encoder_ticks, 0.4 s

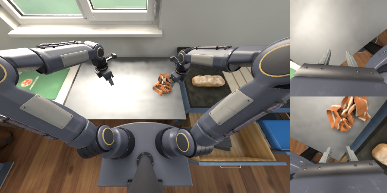R joints -6 21 0 108 -24 56 -16, 424 -204 560, -1 0 -100, 60 -80 0, 49. L joints 16 18 24 105 -31 64 -28, 424 232 590, 0 0 -100, -77 -64 0, 48. Torso joints 555. Base. Head 0 62. Camera 37 0 1102, 47 0 -88, 0 -100 0
1980,2290,2052,3273,1771,2686,1867,49,2230,2257,2322,3245,1701,2777,1732,48,555,0,0,2048,2048,2754

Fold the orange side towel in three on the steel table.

1945,2348,2023,3292,1761,2613,2026,49,2209,2243,2296,3241,1717,2785,1883,48,555,0,0,2048,2047,2754
